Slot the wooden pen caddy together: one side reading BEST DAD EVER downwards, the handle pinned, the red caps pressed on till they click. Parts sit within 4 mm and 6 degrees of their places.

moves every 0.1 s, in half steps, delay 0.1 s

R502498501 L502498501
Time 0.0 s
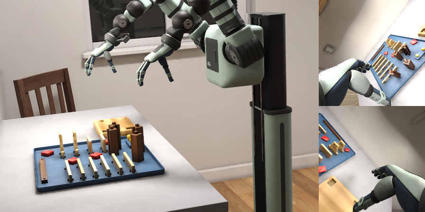C512 R441570755500600501403500477080t513490603i518589604m503590605r489590602e501500815 L494567663500600500598500522081t513510603i518411604m503411605r489410602e541489720

hold
Ri501500500r500491501
Rm501500500r500464495
Ri502500500m502500500r502446473
Rr502456456
Rr502480460
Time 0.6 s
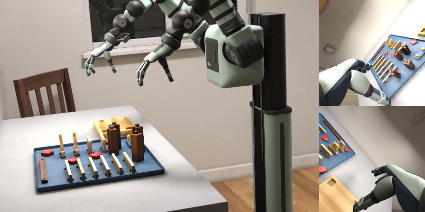C512 R441570755500600501403500477080t513490603i519589604m505590605r490543588e501500815 L494567663500600500598500522081t513510603i518411604m503411605r489410602e541489720

Rr501497478
hold
Rr500500497
B500503501
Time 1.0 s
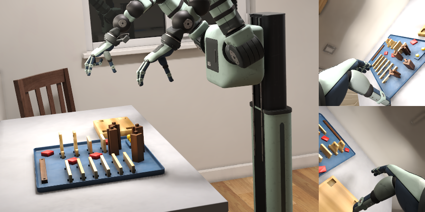C512 R441570755500600501403500477080t513489603i520589604m505590605r492534557e501500815 L494567663500600500598500522081t513510603i518411604m503411605r489410602e541489720

B499510503
B497519506
R506498494 B496528509
B495537511
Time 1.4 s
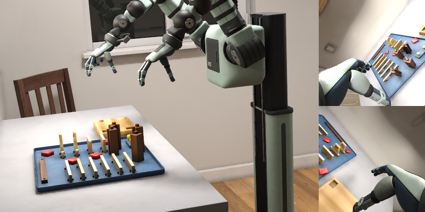C512 R443570749500600500403500476080t513489603i520589604m505590605r491534555e503500806 L497566657501600499597500523081t513510603i518411604m503411605r489410602e544489712

B494544513
B492550516
B491555518
B491558518
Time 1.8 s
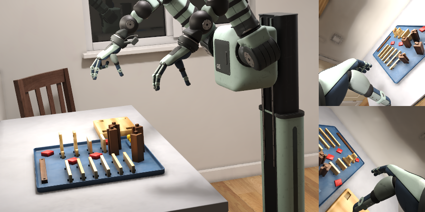C512 R453570723500600501404500472080t513489603i520589604m505590605r491534555e510500782 L510567633501600500596500528081t513510603i518411604m503411605r489410602e556489690

B491560519
B491561519
L502500501 B491561519
B492558518
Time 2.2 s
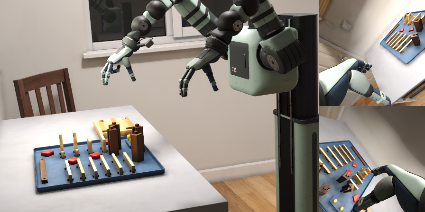C512 R466570690500600501406500466080t513489603i520589604m505590605r491534555e520500753 L529567604500600500594500533081t513510603i518411604m503411605r489410602e571489663

B493553517
B493548515
B494543513
B495534511
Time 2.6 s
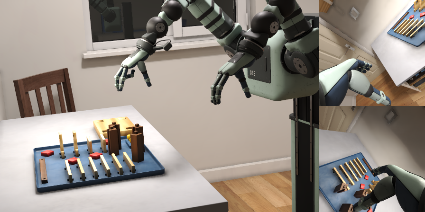C512 R480570662500600501408500462080t513489603i520589604m505590605r491534555e529500729 L547567580500600500593500538081t513510603i518411604m503411605r489410602e584489643

B496525509
B498516505
B499507502
hold
